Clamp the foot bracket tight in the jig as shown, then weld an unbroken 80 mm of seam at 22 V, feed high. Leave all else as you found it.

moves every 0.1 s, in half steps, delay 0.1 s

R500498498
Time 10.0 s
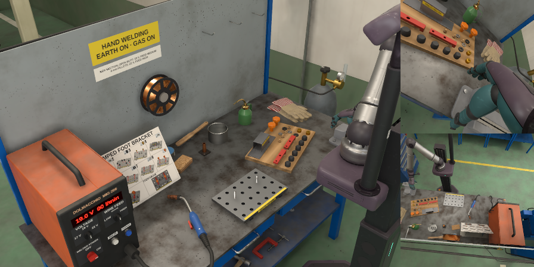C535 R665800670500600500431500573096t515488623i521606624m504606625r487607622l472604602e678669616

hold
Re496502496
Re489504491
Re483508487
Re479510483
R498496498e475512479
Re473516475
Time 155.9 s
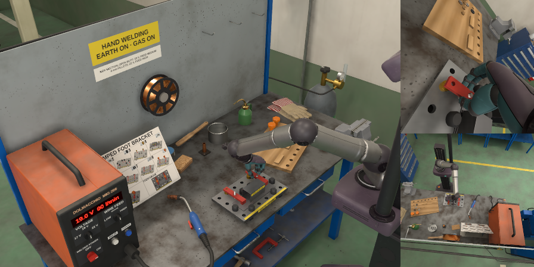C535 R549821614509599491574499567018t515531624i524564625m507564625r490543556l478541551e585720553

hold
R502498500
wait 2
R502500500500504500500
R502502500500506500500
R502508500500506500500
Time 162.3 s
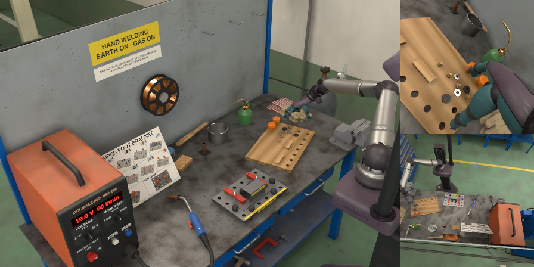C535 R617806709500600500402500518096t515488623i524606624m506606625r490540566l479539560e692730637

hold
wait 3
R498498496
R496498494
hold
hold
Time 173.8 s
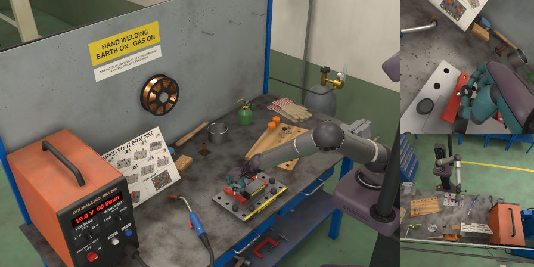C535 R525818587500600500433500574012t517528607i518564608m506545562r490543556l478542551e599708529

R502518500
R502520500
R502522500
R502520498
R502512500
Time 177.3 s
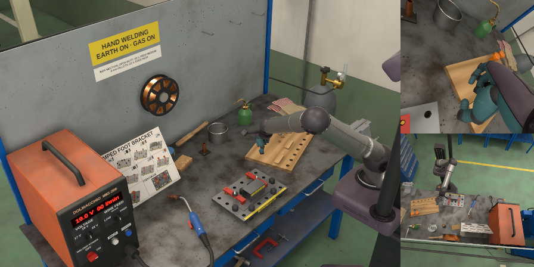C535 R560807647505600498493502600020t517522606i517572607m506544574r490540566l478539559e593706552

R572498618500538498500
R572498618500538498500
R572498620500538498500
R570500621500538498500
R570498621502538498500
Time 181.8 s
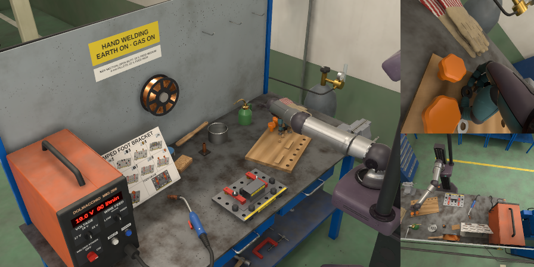C535 R604834724507599493572500570014t517526606i517565608m506544574r490540566l478539559e601756623

Ri501495498
Rt501506499i501493498m500500497r500500497l501500497
Rm500500497r500500497
Rm500500497r500500497l501501498
Rt500506498m500500497r500500497l500500498
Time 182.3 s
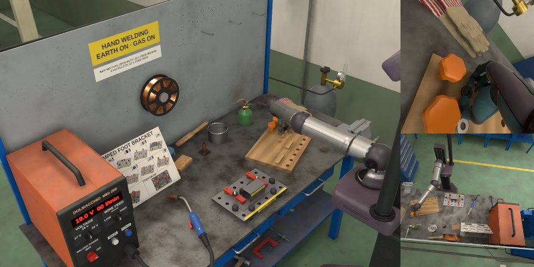C535 R604833724507599493572500570012t518527606i518565608m506544569r490540561l479539555e601756623

hold
Ri501493497m500500497r500501497l500501498
R502496498
R502490498t500505498m500500497
R502482498m500501498r500501499l500501499
R502476500
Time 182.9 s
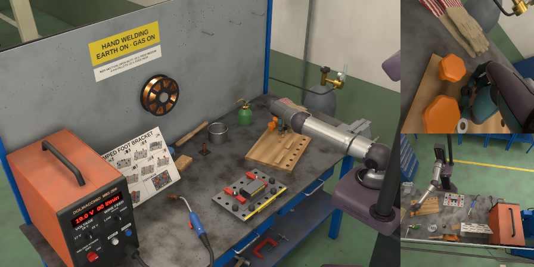C535 R604833724507599493572500570012t518528606i518565608m507544564r490541558l479540552e601756623

R502470500t500506498i501493497m500501499r499501499
R502462498
R502444498
R502422498r500501499e498464492
R497408486500496500500e487450477
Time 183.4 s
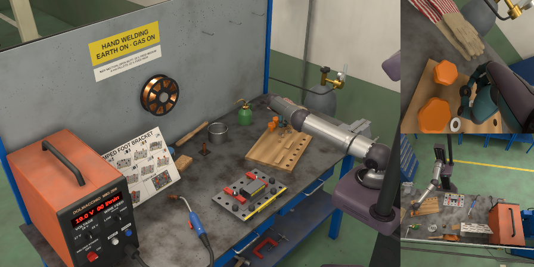C535 R604826724507599493572500570012t518528607i518564608m506545563r490542557l479541551e600752622

R486404467500490500500
R475418441500480500500
R464446418500468500500
R457474398500460500500
R452490386500454502500
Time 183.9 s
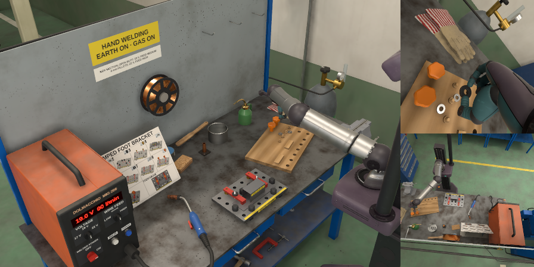C535 R600809716507600494564500577012t518528607i518564608m506545563r490542556l479541551e594737610

R450496382500454502500
R448498381500454500500
R448500381500454500500
R448500381498452500500
R450500380498452500500
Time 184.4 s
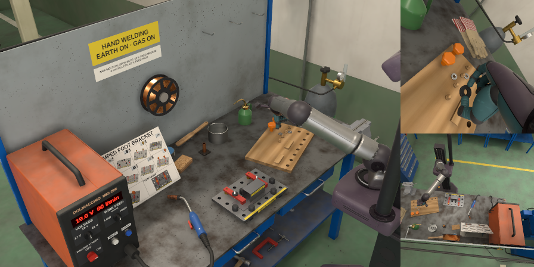C535 R589807691508600497534500594012t518528607i518564608m506545563r490542556l479541551e588720586

R450498380498454502500
R450498380500454502500
R448498381500454502500
R448498381500452500500
R450498380498452500500
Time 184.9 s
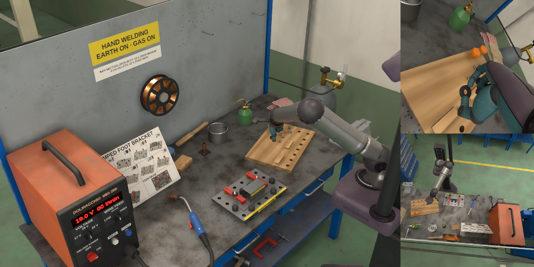C535 R577807666508600500499500600012t518528607i518564608m506545563r490542556l479541551e594706567

R450500380498454502500
R450500382498454502500
R448500381500454502500
R448498381500452502500
R450500382500454502500
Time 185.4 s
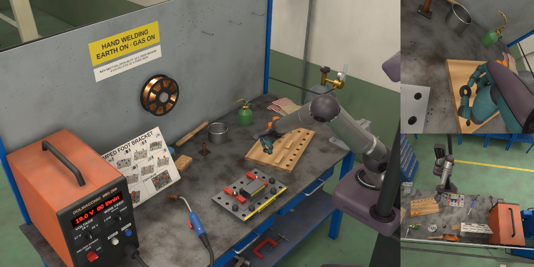C535 R565808640508600502465501594012t518528607i518564608m506545563r490542556l479541551e602696555

R452502388498454502500
R459514402498458502500t500507496l500501500
R468532420498466502500
R477544443500478500500
R488552465500488500500
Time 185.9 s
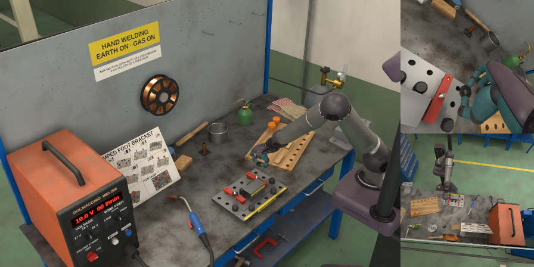C535 R554810617505600504436500577012t518528607i517565608m506545563r490543556l478542551e608692550

R495542482
hold
R502508500
hold
hold
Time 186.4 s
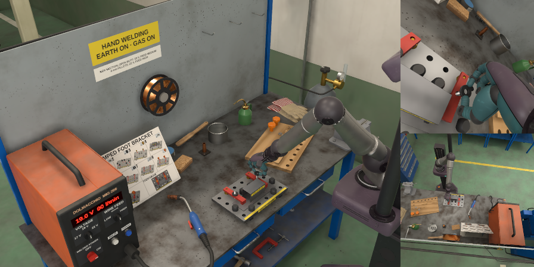C535 R552818613505600505432500574012t518528607i517565608m506545563r490543556l478542551e604696550

hold
R504502500
R504508498
R504514498
R502516500
R502518500
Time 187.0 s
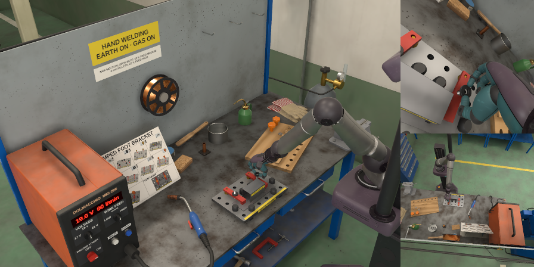C535 R552820612505600505432500574012t518528607i517565608m506545563r490543556l478542551e603696550

R502520500
R502520500
R502518500
hold
R504506500
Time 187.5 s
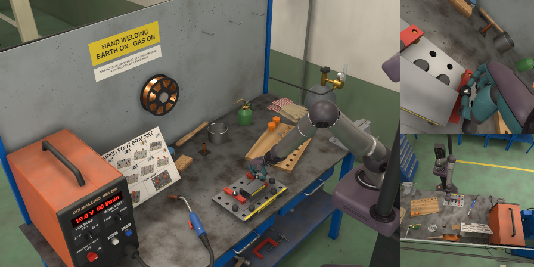C535 R552824612505600505432500574012t518528607i517565608m506545563r490543556l478542551e599700551

hold
hold
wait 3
Rt500503499i501496499
Rt500500501i500499500
Rt500498500i500502500
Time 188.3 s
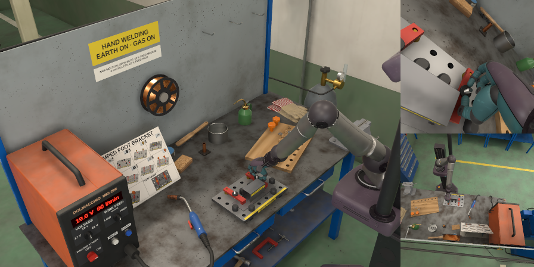C535 R552825612505600505432500574012t518528607i518565608m506545563r490543556l478542551e599700551

Rt499495500i499505500
R502498500t499495500i499507499m500499503r500499502l500499501
Rm500499507r500497503l501498505
Rt500499499m500498507r500498506l500499503
Rm500500506r500499504l501498505
